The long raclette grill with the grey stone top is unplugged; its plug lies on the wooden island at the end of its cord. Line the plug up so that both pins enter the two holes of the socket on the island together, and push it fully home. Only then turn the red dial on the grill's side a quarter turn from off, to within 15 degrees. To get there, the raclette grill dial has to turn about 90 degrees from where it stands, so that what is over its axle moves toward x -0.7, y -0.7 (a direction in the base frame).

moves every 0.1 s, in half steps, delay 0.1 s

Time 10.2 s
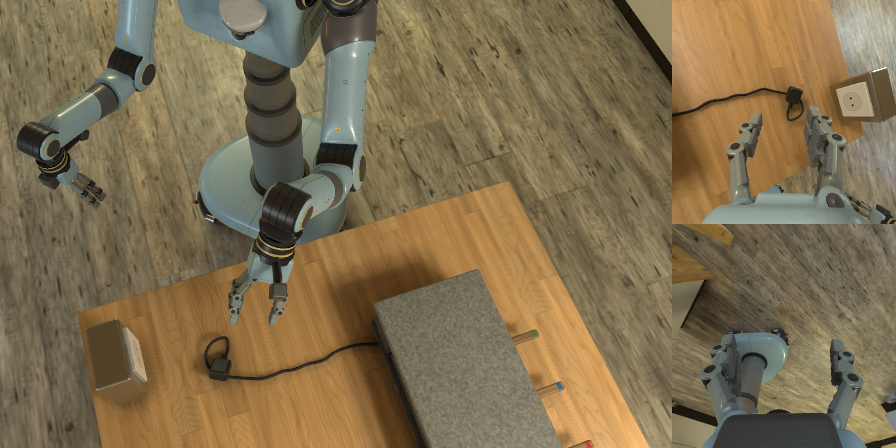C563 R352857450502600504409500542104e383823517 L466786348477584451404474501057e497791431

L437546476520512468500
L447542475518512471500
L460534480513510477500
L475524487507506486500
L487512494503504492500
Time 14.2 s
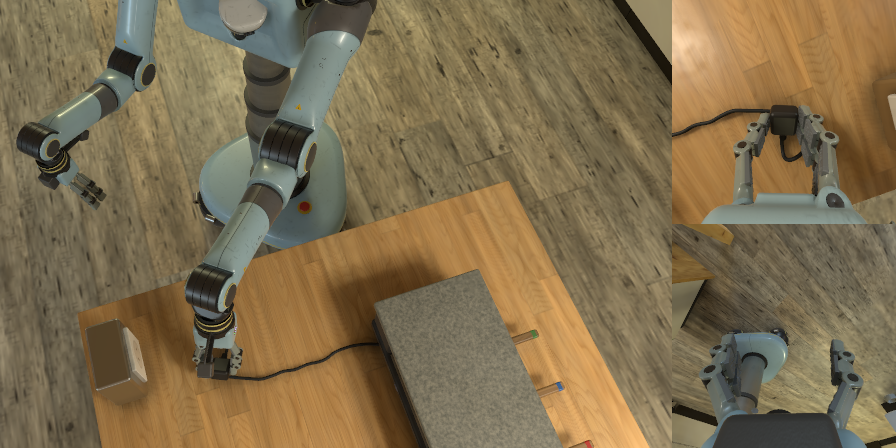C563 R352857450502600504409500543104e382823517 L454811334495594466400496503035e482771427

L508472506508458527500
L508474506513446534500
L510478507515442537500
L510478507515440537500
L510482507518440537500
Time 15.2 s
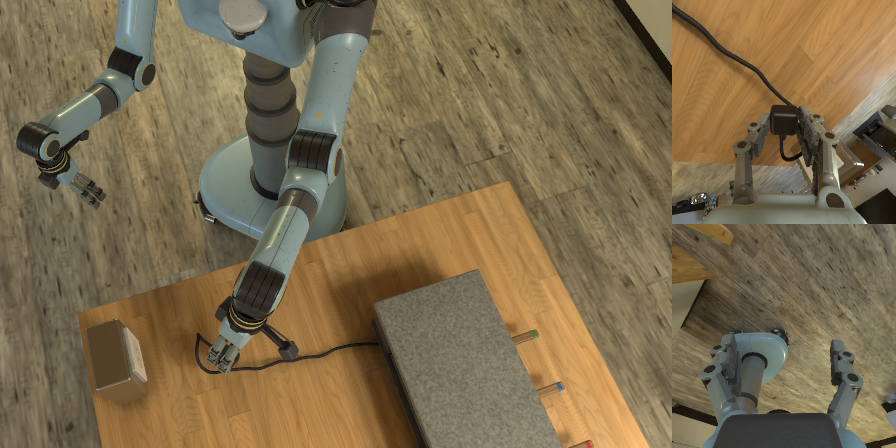C563 R352857450502600504409500543104e382823517 L458802337464590476465463414036e496775425

L507492507530442533500
L504494508532442534500
L504494505533442533500
L503496507536444532500
L501494506538444533500
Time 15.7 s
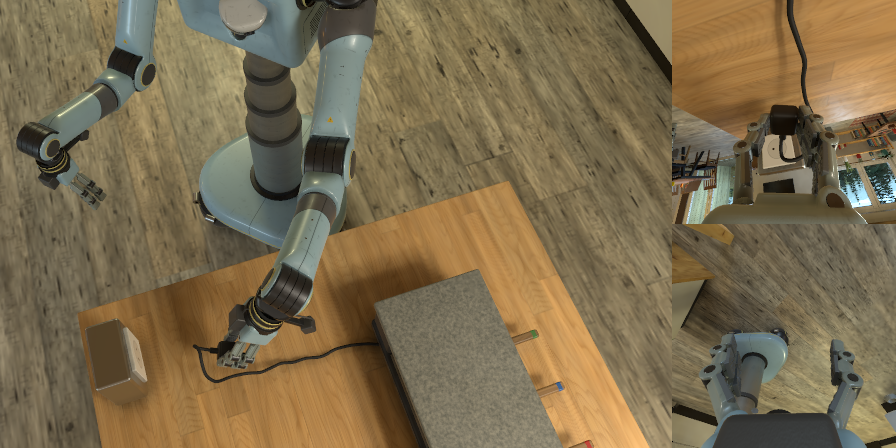C563 R352857450502600504409500543104e382823517 L459800338448583479523490403036e502779425

L500498507540446533500
L498498506542446531500
L495498507542448531500
L493498507544448531500
L494498505546450532500
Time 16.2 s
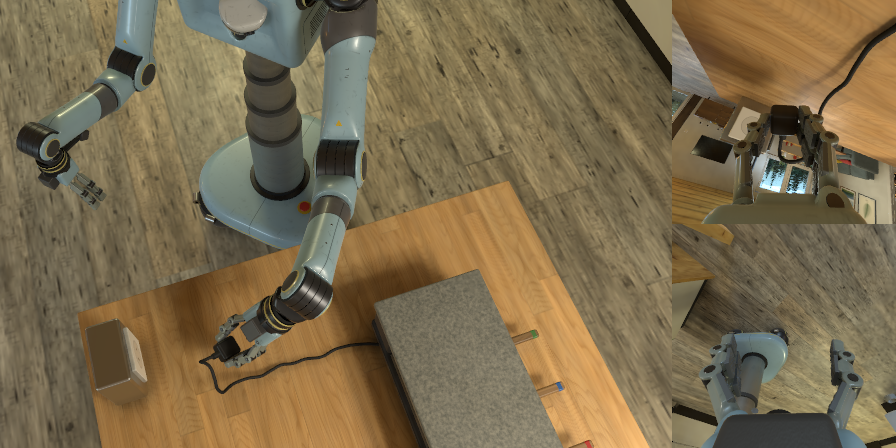C563 R352857450502600504409500543104e382823517 L458800340434573480562537430036e508784427

L491498506548452533500
L488500506549452531500
L487500505550454530500
L484500506550454533500
L484500506552456534500
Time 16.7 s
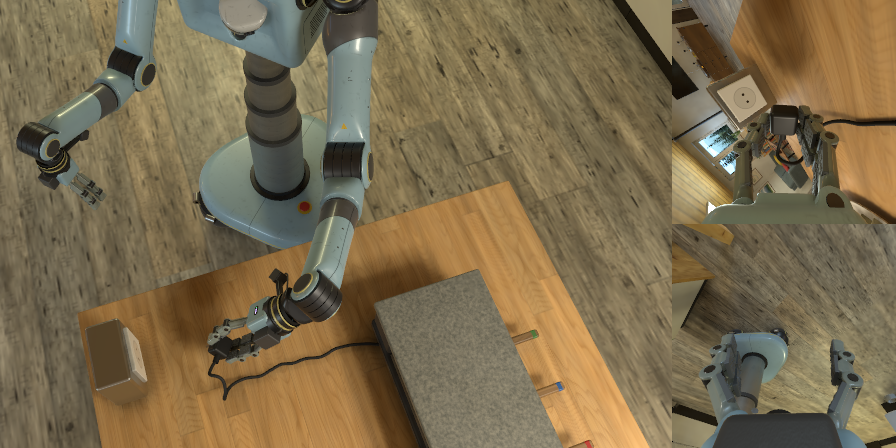C563 R352857450502600504409500543104e382823517 L455800341423560479563576485036e511789429

L482500505553458532500
L479500505555460533500
L477502506555462533500
L477502506558462533500
L477500506558464533500
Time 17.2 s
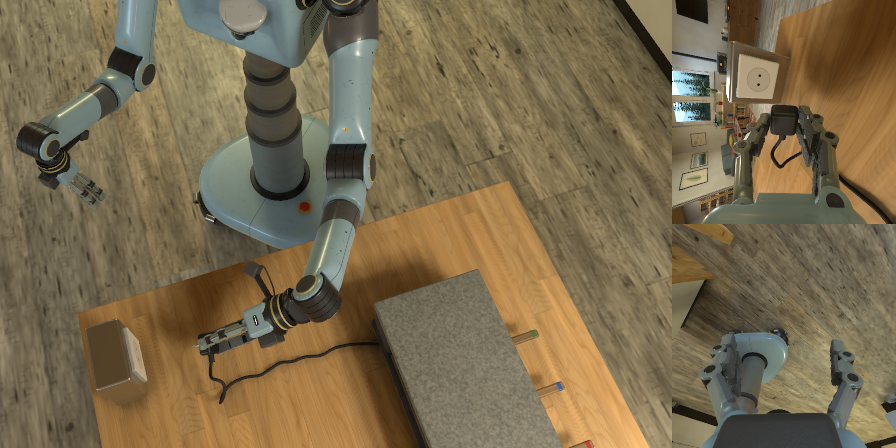C563 R352857450502600504409500543104e382823517 L449800342414546476532583545036e512795432

L475502505557466534500
L473502503558468535500
L472502502560470537500
L472502502560472537500
L473504501560472537500
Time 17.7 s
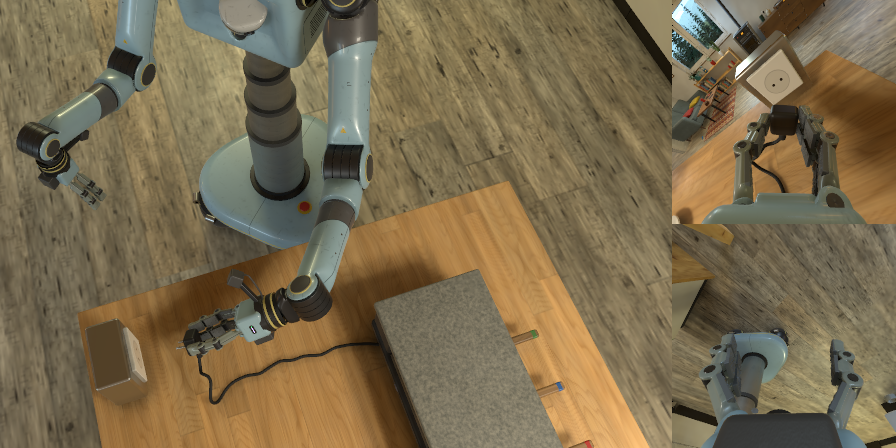C563 R352857450502600504409500543104e382823517 L441801343409530472490550586036e510800436

L474502499558474535500
L474504499555478533500
L478502497544482528500
L482502497529488518500
L488500499515494510500
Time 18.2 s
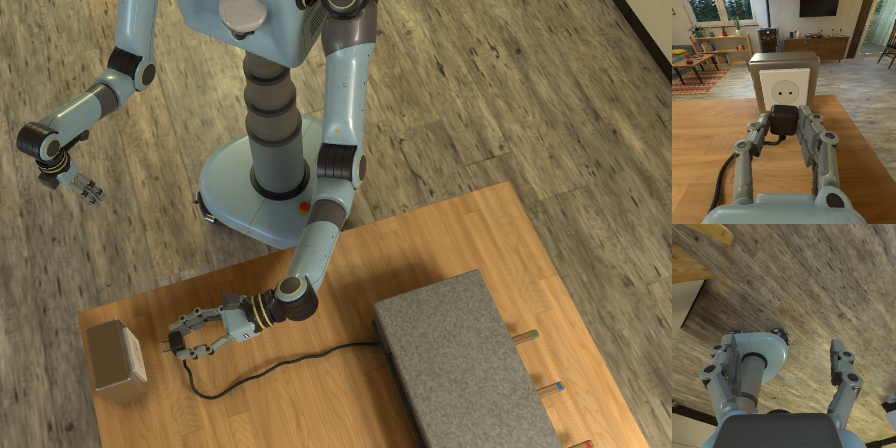C563 R352857450502600504409500543104e382823517 L435802342408518466466503594036e507803439

L494498498
L498500499502498501500
hold
hold
L502498501
hold
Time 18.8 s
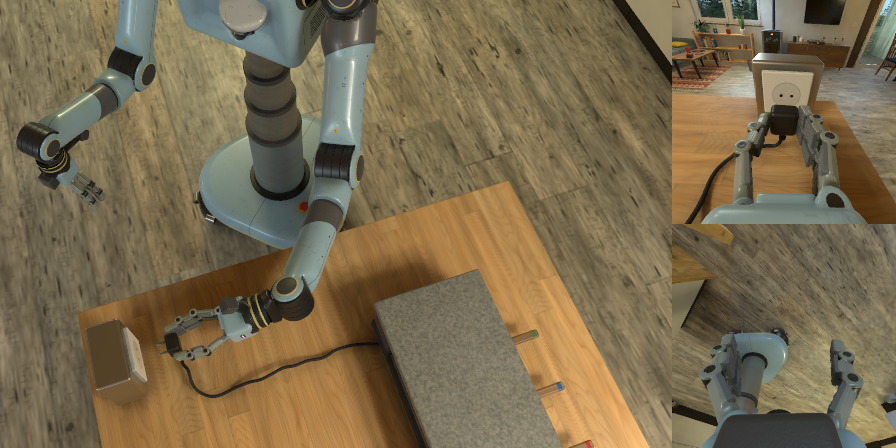C563 R352857450502600504409500543104e382823517 L434802342408517465465500594036e506804439

L493498500
L475498497503498499500
L465498495504496501500
L466498493
L475498495
L479498495
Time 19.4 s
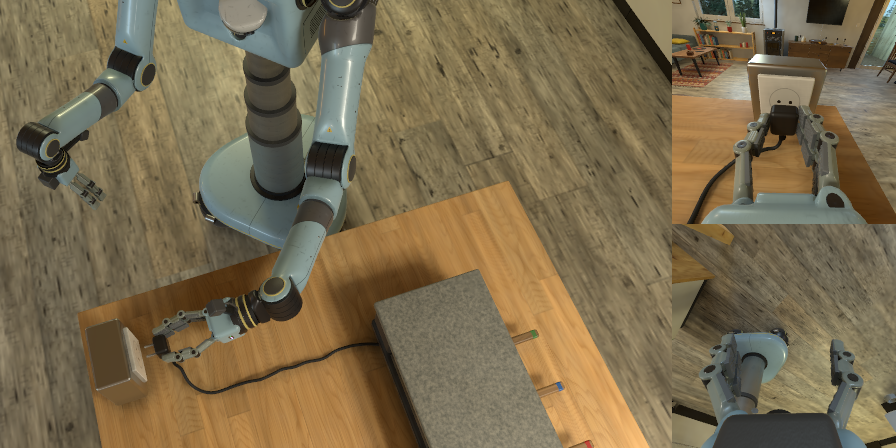C563 R352857450502600504409500543104e382823517 L427802340408517464464498593036e500801438

L482498495
L483498496
L487498498
hold
L493498500
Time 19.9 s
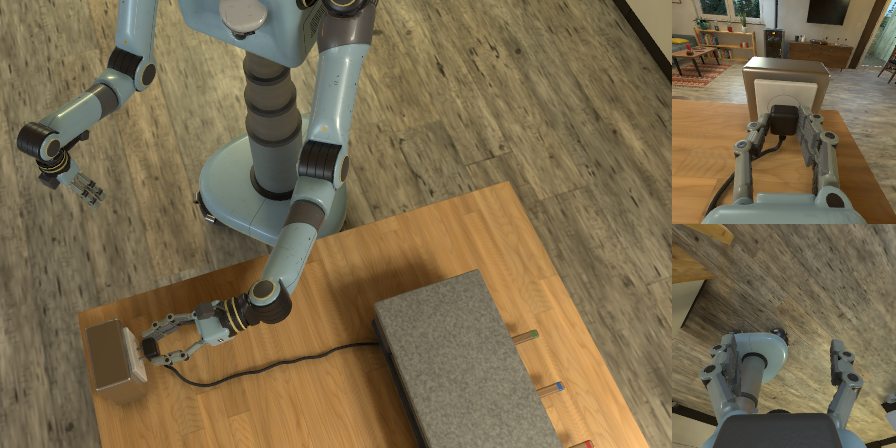C563 R352857450502600504409500542104e383823517 L424802339408518464463498593036e498799437

hold
R500500500
L491498499
L485498497
L479498495
L475498495
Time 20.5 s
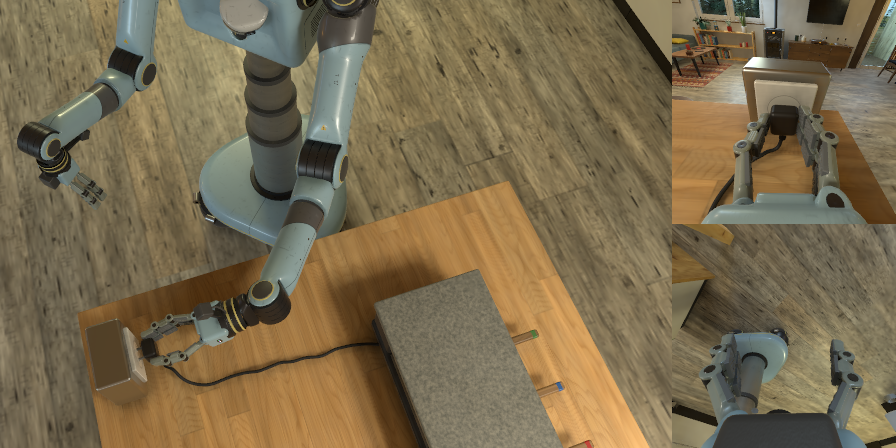C563 R352857450502600504409500543104e383823517 L423802339408518464463498593036e497798436

L476498496
L473498493
L469498493
R494502501 L462498491
L460498492
